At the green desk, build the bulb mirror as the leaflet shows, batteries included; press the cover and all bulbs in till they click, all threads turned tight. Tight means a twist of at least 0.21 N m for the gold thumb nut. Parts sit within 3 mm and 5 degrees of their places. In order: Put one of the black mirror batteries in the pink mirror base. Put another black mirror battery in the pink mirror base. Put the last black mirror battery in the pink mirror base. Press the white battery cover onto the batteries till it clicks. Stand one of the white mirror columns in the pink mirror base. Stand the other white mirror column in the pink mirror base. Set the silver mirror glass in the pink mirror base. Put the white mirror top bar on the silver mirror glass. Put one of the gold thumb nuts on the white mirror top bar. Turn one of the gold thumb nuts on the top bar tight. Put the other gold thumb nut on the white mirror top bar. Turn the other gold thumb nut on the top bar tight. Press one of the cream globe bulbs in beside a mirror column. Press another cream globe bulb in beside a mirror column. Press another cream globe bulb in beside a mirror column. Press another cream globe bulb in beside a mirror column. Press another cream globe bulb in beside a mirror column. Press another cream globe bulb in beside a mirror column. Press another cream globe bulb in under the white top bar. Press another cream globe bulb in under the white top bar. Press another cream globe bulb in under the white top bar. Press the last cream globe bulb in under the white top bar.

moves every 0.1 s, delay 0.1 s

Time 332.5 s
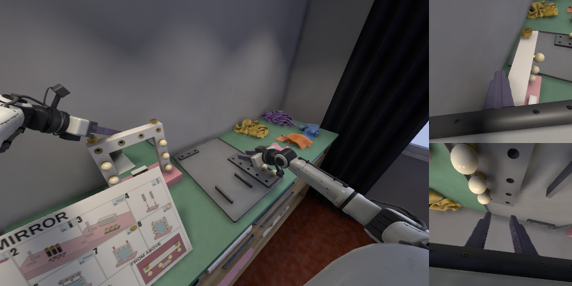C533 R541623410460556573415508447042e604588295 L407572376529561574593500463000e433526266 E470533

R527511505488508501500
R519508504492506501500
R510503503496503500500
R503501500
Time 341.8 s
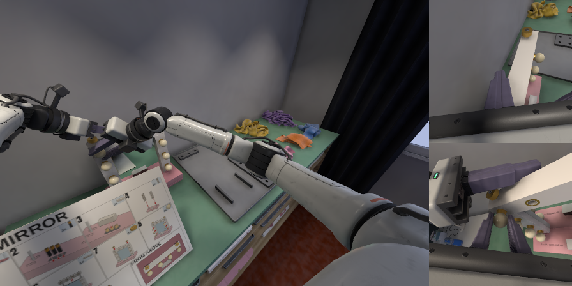C533 R404575346413549505546577545030e533562326 L407572376529561573593500463000e433526266 E470533

hold
hold
R502501498
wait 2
R502501498500500499512
hold
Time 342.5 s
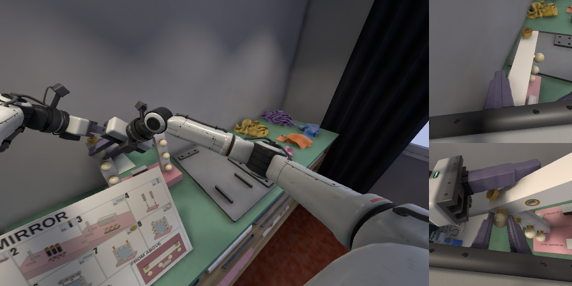C533 R404575346413549506546576545030e533563326 L407572376529561573593500463000e433525266 E470533

hold
hold
R503498500500500500500
R513493499
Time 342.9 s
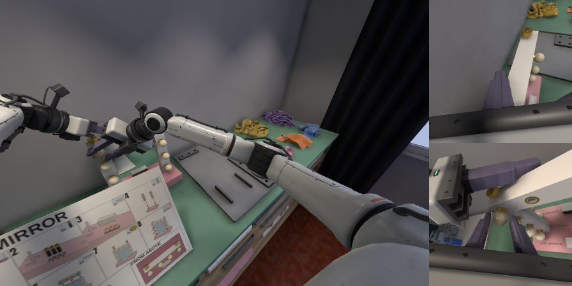C533 R405576346413549505546576545042e534563326 L407572376529561573593500463000e433526266 E470533

R525489500499501499500
R538495507499504495500
R546504515498508491500
R551511520497511489500
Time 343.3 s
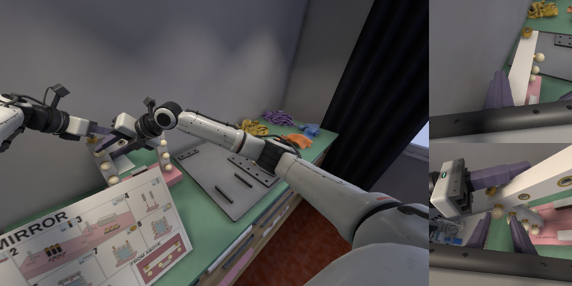C533 R417573348416553509552574542042e546561329 L407572376529561574593500463000e433526266 E470533

R553515523497512487500
R553518524497513487500
R553518524497514487500
R553518523497514487500
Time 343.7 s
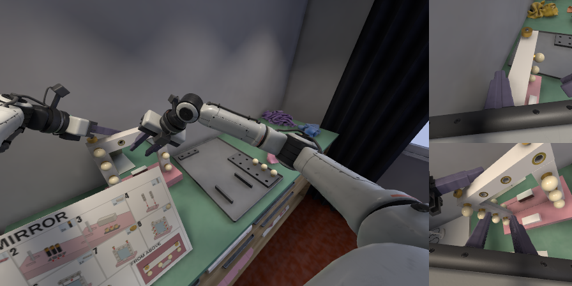C533 R440580358430568521571565528042e558558330 L407572376529561574593500463000e433526266 E470533

R553518523497514487500
R554520523497514487500e522491499
R554520523497515487500
R553519522498515488500
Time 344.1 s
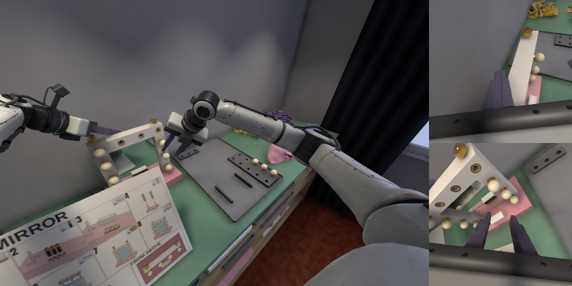C533 R466589369452582532587549505042e568555330 L407572376529561573593500463000e433526266 E470533

R553520521499515488500
R553521521499516488500
R552521521499516489500
R553521521499516489500
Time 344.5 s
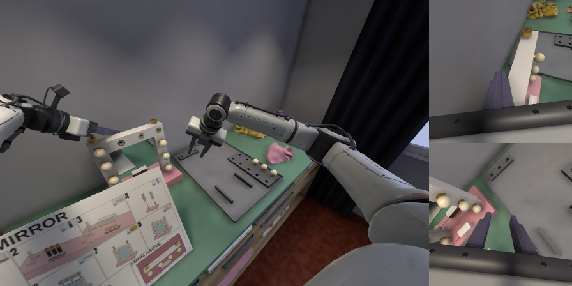C533 R486597378472588539592535486042e575555329 L407572376529561573593500463000e433526266 E470533

R553521521500516489500
R552521521500516489500
R552522520500516489500
R552522520501516489500
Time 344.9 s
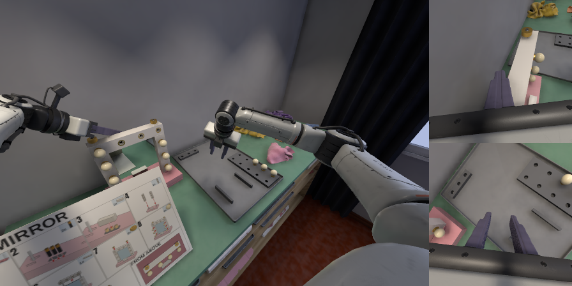C533 R509606387496591542591521464042e579555327 L407572376529561573593500463000e433526266 E470533

R552522520502516489500e503501499
R551522519502516490500e503500499
R551522519502516490500
R550523519503516490500
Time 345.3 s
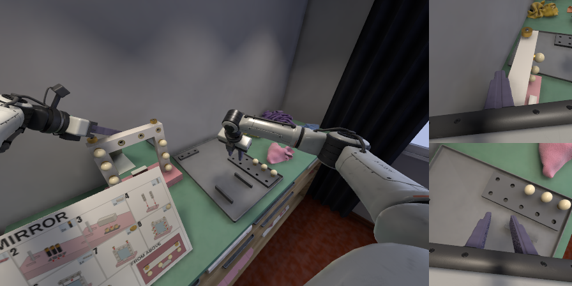C533 R531616396521588542582508443042e580556327 L407572376529561573593500463000e433526266 E470533

R548523517503515490500
R539518513502513492500
R527512510502509494500
R513506505
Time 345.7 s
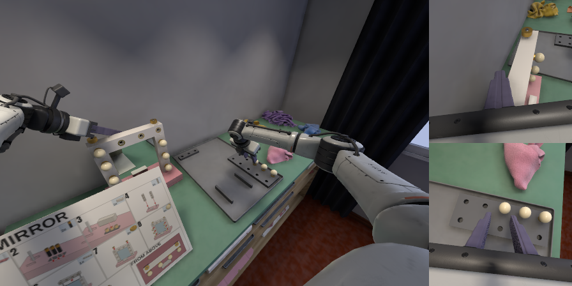C533 R550624403540583538568500427042e577559327 L407572376529561573593500463000e433526266 E470533

R504502501501501499500
R501500500
hold
R500501501
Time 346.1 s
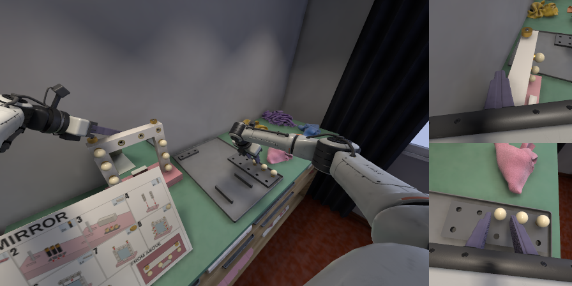C533 R552625404543582539567500426042e578560327 L407572376529561573593500463000e433526266 E470533

R503507503
R506513506
R507515507
R507515506
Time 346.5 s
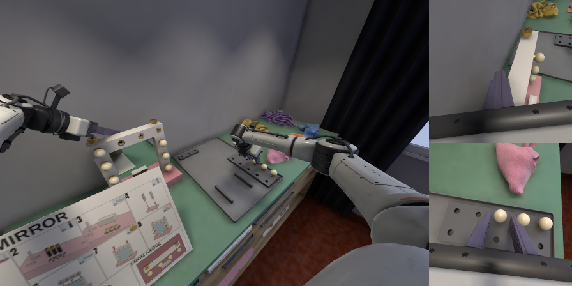C533 R554631406543582538567500426042e576561327 L407572376529561573593500463000e433526266 E470533

R507513505
R506511505
R503507503
R501503501
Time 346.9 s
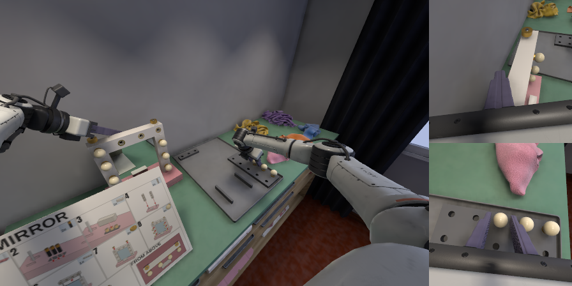C533 R556635408543582539567500426042e576563327 L407572376529561573593500463000e433526266 E470533

hold
R501500500500500500460
R500500500500500500460
R500500500500500500460
hold
R500500500500500500469
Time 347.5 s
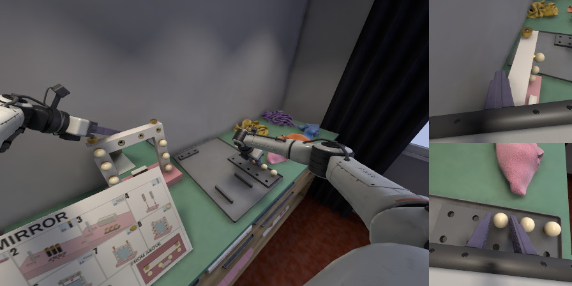C533 R556635408543582539567500426030e576563327 L407572376529561573593500463000e433526266 E470533

hold
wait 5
R498488499500500501500
R494476497500501502500
R481471492502504507500
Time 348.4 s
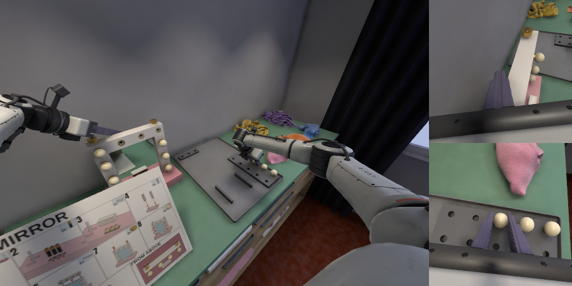C533 R555630407542582539567501426030e577561327 L407572376529561573593500463000e433526266 E470533

R466471486504507513500
R459472482504509516500
R457472481504509516500e502492501
R455473482505508516500e499493502
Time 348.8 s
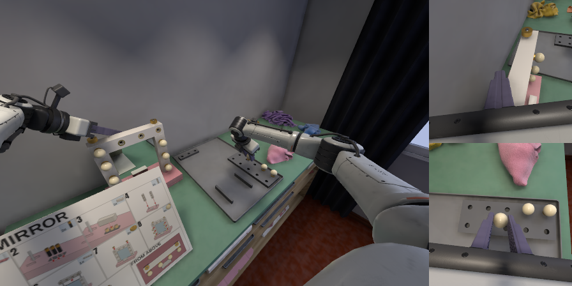C533 R539617400528587540555520419030e579558327 L407572376529561573593500463000e433526266 E470533

R454473482505508517500
R453474481504508517500
R452474481505508517500
R452475481505508517500
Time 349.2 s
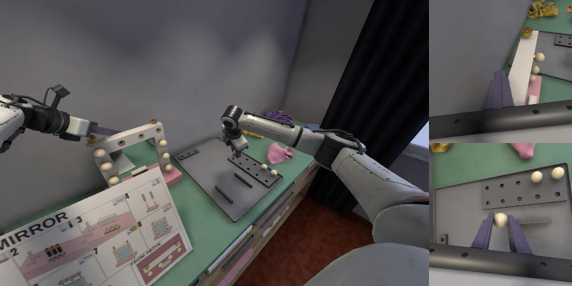C533 R518605392510589545538538416030e577557328 L407572376529561573593500463000e433526266 E470533

R452476482505507517500
R451476481504507517500
R451476481504507517500
R451477481505508516500e480501504
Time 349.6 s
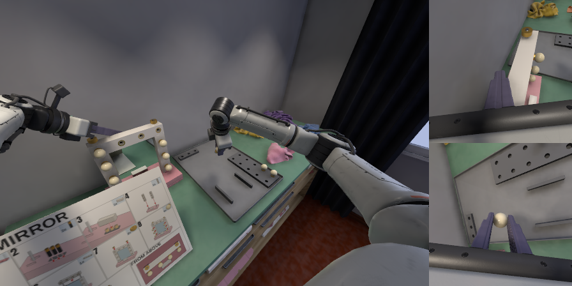C533 R497595383493586550517551416030e571558329 L407572376529561573593500463000e433526266 E470533

R450478481505508516500e477500504
R450480481504508517500
R450480482504508517500
R449482482504508516500
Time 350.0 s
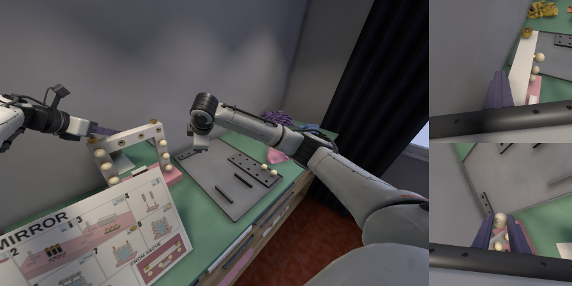C533 R478587376481580557495557418030e559559330 L407572376529561573593500463000e433526266 E470533

R448483482505508516500
R449484482505509516500
R449486482505509516500
R448489482505509516500
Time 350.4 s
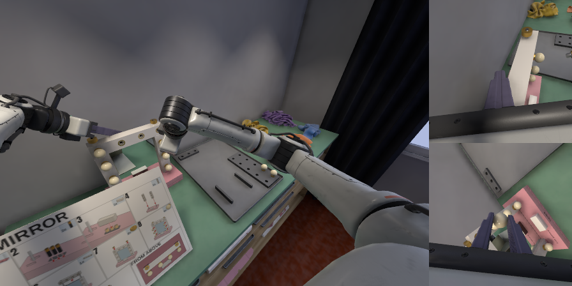C533 R453579367470569566468558425030e542562328 L407572376529561573593500463000e433526266 E470533

R448491482505509516500
R448493483506509516500e460503486
R450496484506508516500
R460498488505507513500
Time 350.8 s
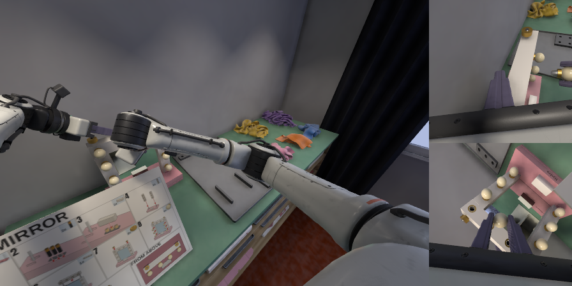C533 R433576360466557574447554434030e523563322 L407572376529561573593500463000e433526266 E470533

R472500491504505509500
R486500496
hold
hold
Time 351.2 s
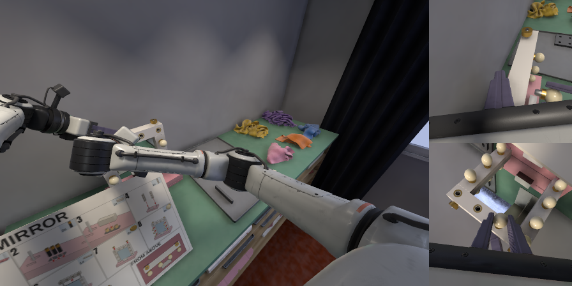C533 R422576356465550579438550440030e517564318 L407572376529561573593500463000e433526266 E470533

hold
hold
R500500500
R498500503500500501500
R493500507500499501500
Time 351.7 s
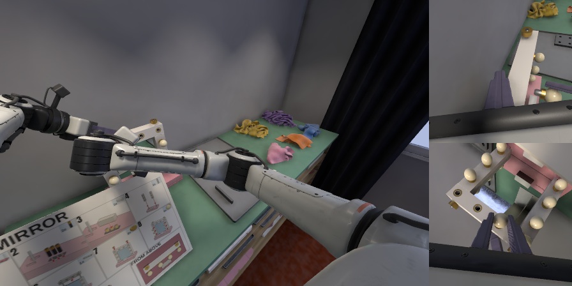C533 R422576357464550579438550440030e517564318 L407572376529561573593500463000e433526266 E470533

R491500509500499501500
R492500509
R495500506
R497500503
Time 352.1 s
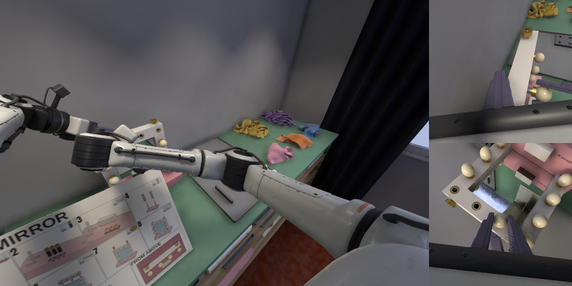C533 R419576360463550578438549439030e515563317 L407572376529561573593500463000e433526266 E470533

hold
hold
R501500500
R499500502
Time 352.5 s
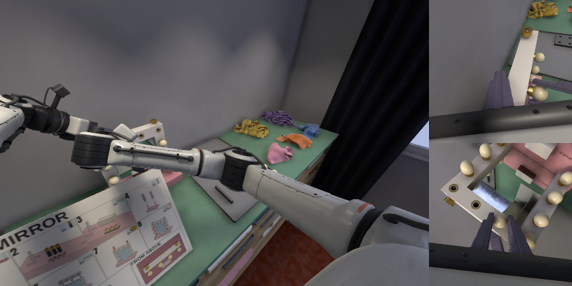C533 R418576361463550579438550439030e515563317 L407572376529561573593500463000e433526266 E470533

R496500505
R494500506
R492500508
R492500509
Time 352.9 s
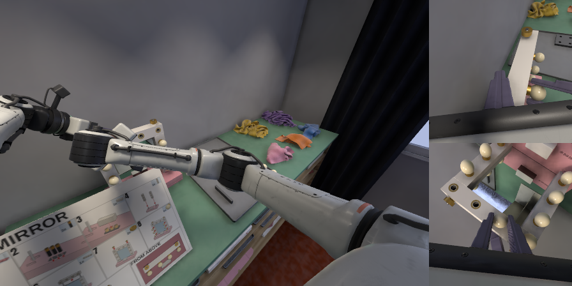C533 R417575362464551578438550439030e513563316 L406572376528561574593501464000e432526267 E470533

hold
hold
R496501506
R498501503
R500500500
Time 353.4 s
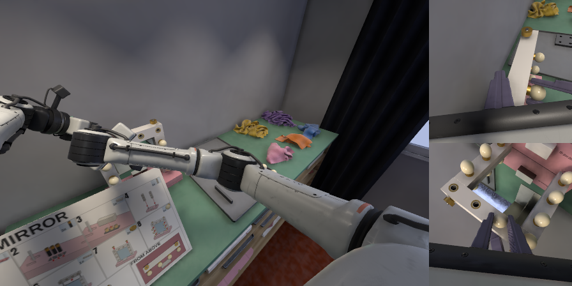C533 R418575361463550578438550439030e514563317 L407572376529561574593501463000e432526266 E470533

R502500499
R502500498
hold
hold
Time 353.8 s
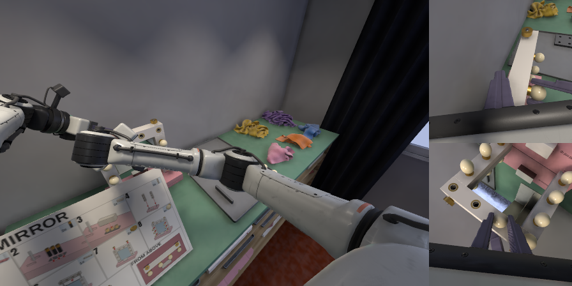C533 R418575361463550578438550439030e515563317 L407572376529561573593500463000e433526266 E470533

R501501499
R501501499500500500512
hold
hold
hold
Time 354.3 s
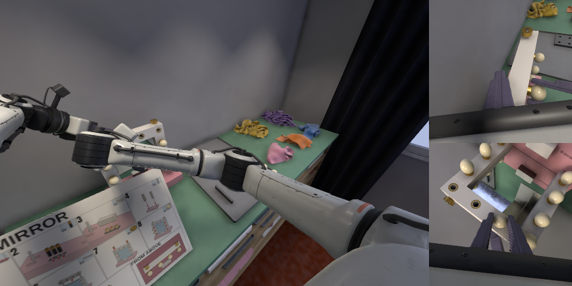C533 R418576361463550578438550439042e515564317 L407572376529561573593500463000e433526266 E470533

R501499498
R505493490
R511488482
R524489481498496501500e521502512
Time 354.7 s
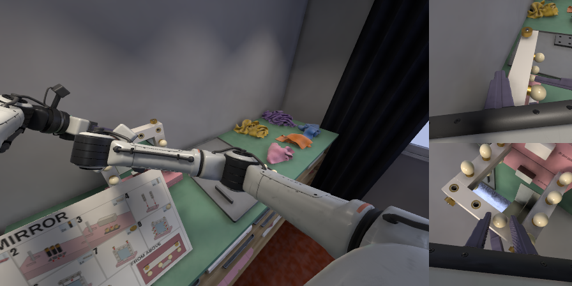C533 R420574358463549578438550439042e516564317 L407572376529561573593500463000e433526266 E470533

R537493486496493502500e540506519
R546499495494491502500
R549504501491490502500
R549509506490490502500
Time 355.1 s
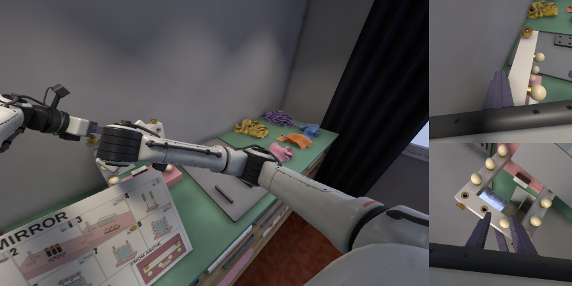C533 R436572353453553570444544430042e537568325 L407572376529561573593500463000e433526266 E470533

R549511509489490501500
R548513512489491501500
R547514514489492500500
R546515516489493499500
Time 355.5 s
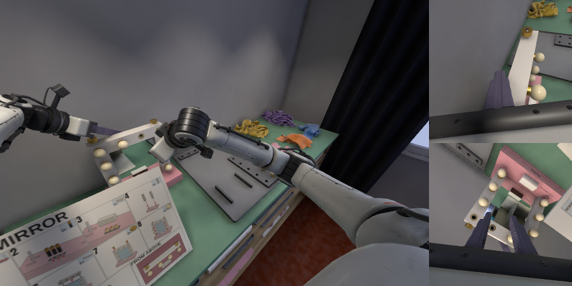C533 R457576358443562554454530416042e564571326 L407572376529561573593500463000e433526266 E470533

R545516517490494499500
R546517519490495499500
R546517520491495498500
R545517520492496497500
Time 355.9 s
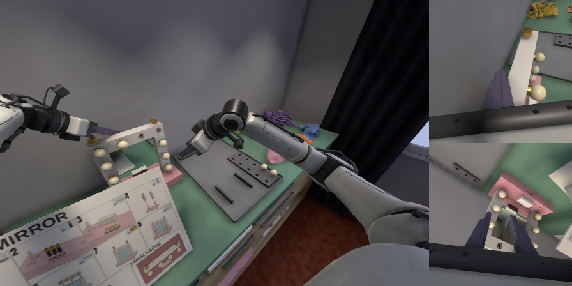C533 R477583366440570538462518409042e584569321 L407572376529561573593500463000e433526266 E470533

R545518519492497496500
R546518520493498496500
R546518520494498496500
R546519519494499495500
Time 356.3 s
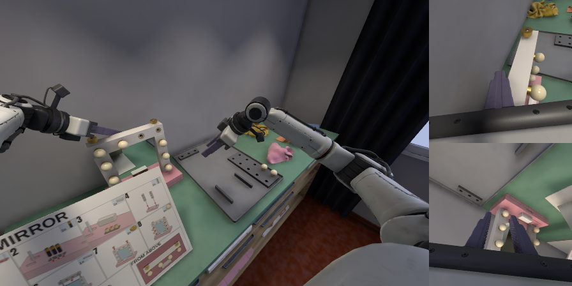C533 R496591375442577527468509406042e595566317 L407572376529561573593500463000e433526266 E470533

R547519518495499494500
R548519518496499493500
R548520517497500493500e511491495
R548520516497501493500
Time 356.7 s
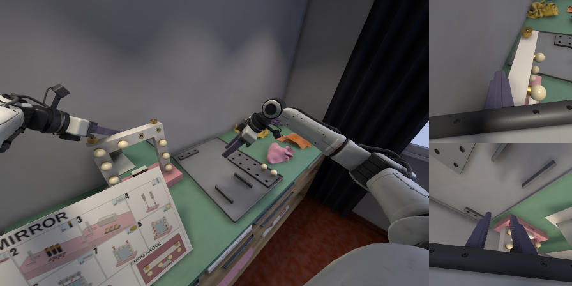C533 R517599383449583521470505405042e600563315 L407572376529561573593500463000e433526266 E470533

R548520515497501493500
R548522513497501493500
R548522513498501493500
R548523512498501494500
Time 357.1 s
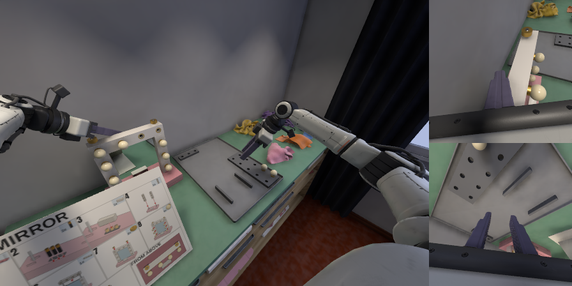C533 R540610390458589517470504405042e603562313 L407572376529561573593500463000e433526266 E470533

R548524510497501494500
R547525509497501495500
R543525508497501495500
R535521506497501496500
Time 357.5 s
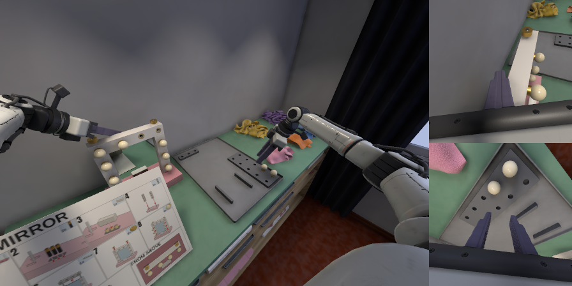C533 R560621394465593513469501405042e603562313 L407572376529561573593500463000e433526266 E470533

R524514504498500497500
R512507502
R504502501
hold
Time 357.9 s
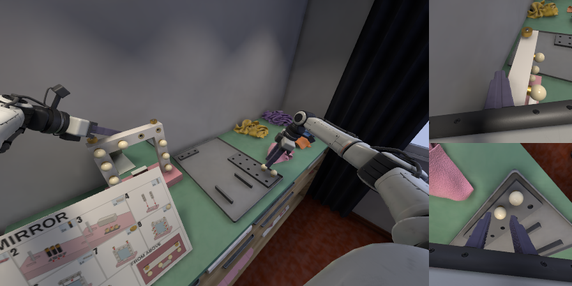C533 R567625395467594511469500405042e602563314 L407572376529561573593500463000e433526266 E470533

hold
R498507501499500500500
R495515502
R494518502
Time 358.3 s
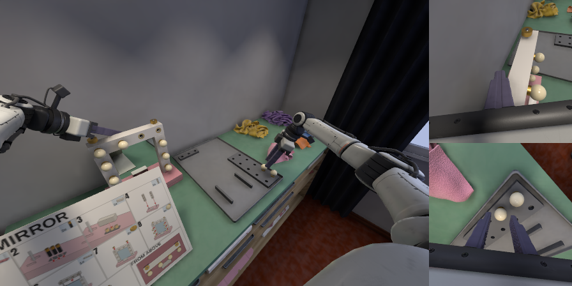C533 R566628396467594510469499405042e600564315 L407572376529561573593500463000e433526266 E470533

R495517502
R495515502500501500500
R495513502
R497508501
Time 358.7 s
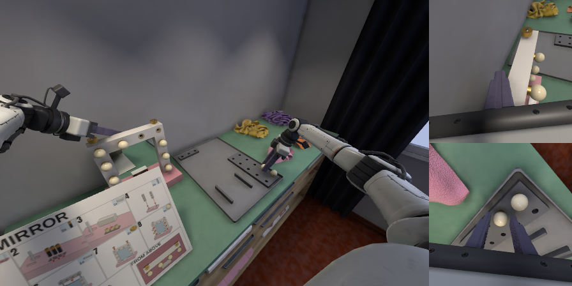C533 R563635397467594510468499405042e597567316 L407572376529561573593500463000e433526266 E470533

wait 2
R501500500500500500460
R501500500500500500460
R500500500500500500460
hold
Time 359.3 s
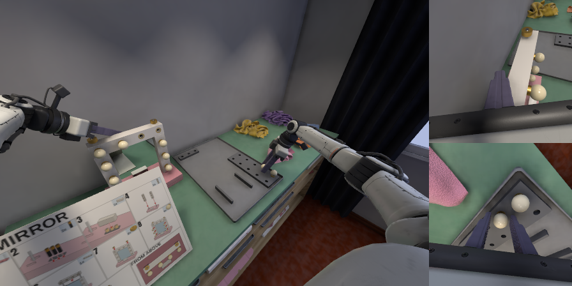C533 R563635397467594510468499405042e597567316 L407572376529561573593500463000e433526266 E470533

hold
R500500500500500500490
R500500500500500500490
R500500500500500500490
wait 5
R499489500
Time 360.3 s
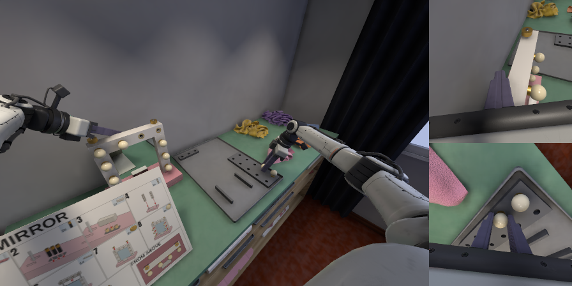C533 R563635397467594510468499405030e597567316 L407572376529561573593500463000e433526266 E470533

R495478500502499501500
R481474498506496503500
R465475495510494506500e519494488
R455476494513493508500e521493485
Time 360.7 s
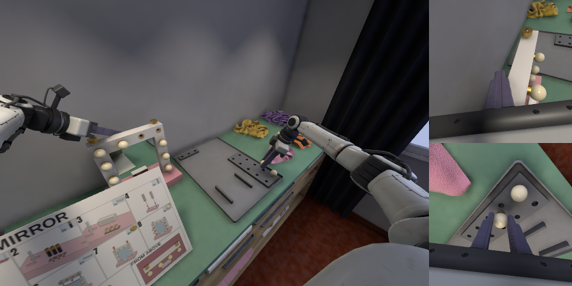C533 R555625396463591517473507404030e602565313 L407572376529561573593500463000e433526266 E470533

R453476493514493509500
R451476493515493509500
R451476494516493508500
R451477493516494508500
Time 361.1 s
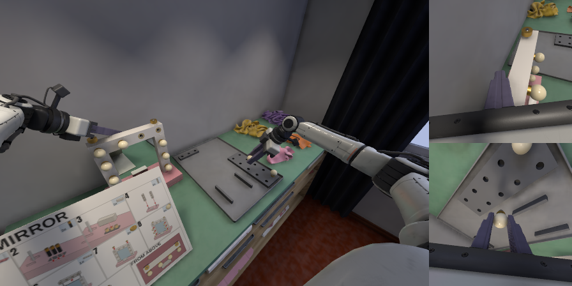C533 R537616393452582530480523405030e608562308 L407572376529561573593500463000e433526266 E470533

R451477492515494508500
R452478491515494507500
R451478491516494507500
R451478490516494507500
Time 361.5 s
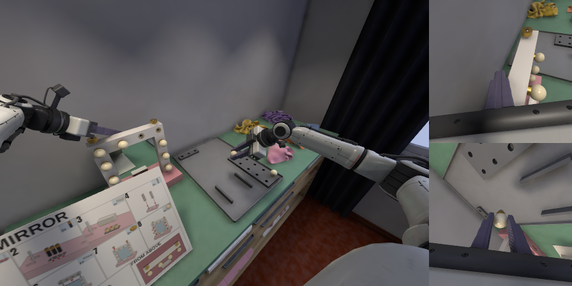C533 R513604389439566545485546412030e608564307 L407572376529561573593500463000e433526266 E470533

R452478489516494507500
R452478489516495506500
R452478488516494506500
R452477487516494507500
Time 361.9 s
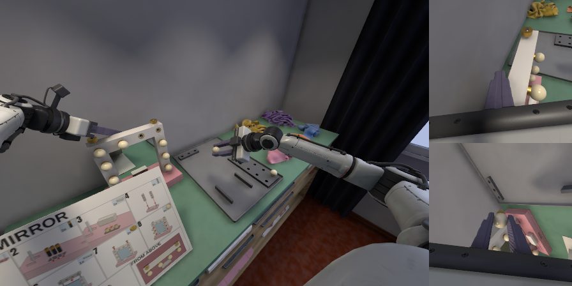C533 R494596384431550552487562423030e602572309 L407572376529561573593500463000e433526266 E470533

R453478486516494507500
R453479486516494507500
R453479486516494507500
R453480486516494507500
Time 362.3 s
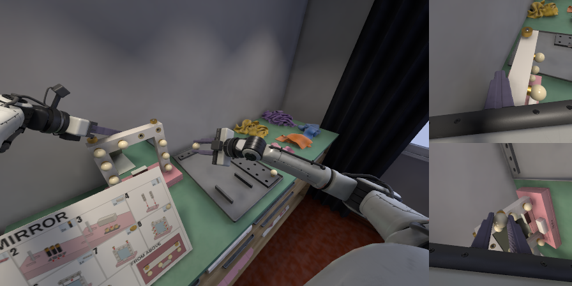C533 R473587378422530555486577438030e591584310 L407572376529561573593500463000e433526266 E470533

R453481486516494507500
R453482487516494507500
R454483488516495507500
R454486489515495507500
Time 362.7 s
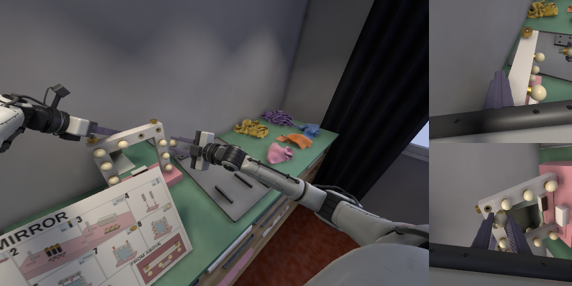C533 R453578372415508552482588457030e575594309 L407572376529561573593500463000e433526266 E470533

R456488491515495506500
R464491493512496505500
R475495496508498504500
R488498498504499502500
